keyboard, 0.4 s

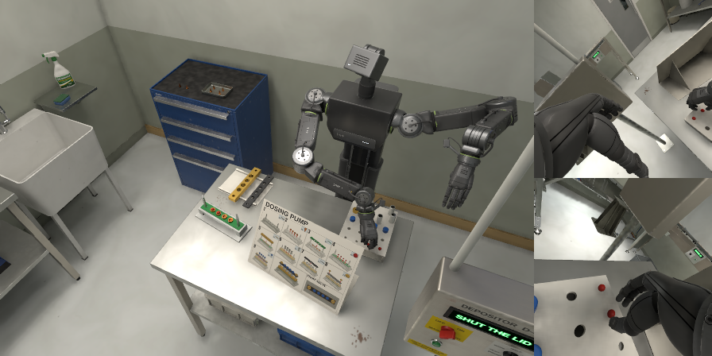R 353 1218 787, 0 100 1, 13 1 -99, 24, tips 13 21 105, 20 57 105, 5 57 105, -8 34 56, -18 33 50. L 557 894 753, 0 100 0, 50 0 87, 81, tips 13 10 103, 18 -89 104, 3 -90 105, -11 -90 102, -24 -88 86. Base. Camera 2197, -4 72 69, 100 5 0

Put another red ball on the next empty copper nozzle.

R> f12 w1
